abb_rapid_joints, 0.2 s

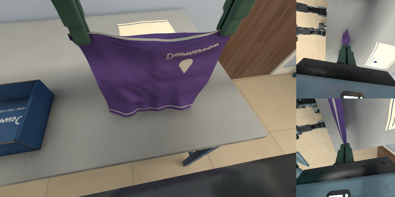R joints 152 40 -76 110 -59 110 -13, 418 -173 251, 0 1 -100, 100 0 0, 2. L joints 146 18 -69 98 115 -113 -2, 426 49 256, -1 -1 -100, 100 -1 -1, 3. Torso joints 255. Base. Head -10 56. Camera 229 -12 363, 55 -10 -83, -17 -98 0
T_ROB_R: MoveAbsJ [152.2,40.2,-76.3,109.6,-59.3,109.9,-12.6], vmax, fine, tool0;
T_ROB_R: g_MoveTo 2.3;
T_ROB_L: MoveAbsJ [146.0,17.9,-68.7,97.6,114.5,-112.7,-2.0], vmax, fine, tool0;
T_ROB_L: g_MoveTo 2.6;
Set_torso [255.4];
Set_base [0.0,0.0,0.0];
Set_head [-10.0,56.1];

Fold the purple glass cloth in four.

T_ROB_R: g_MoveTo 0.0;
T_ROB_L: g_MoveTo 0.0;
Set_base [-0.1,0.2,0.0];
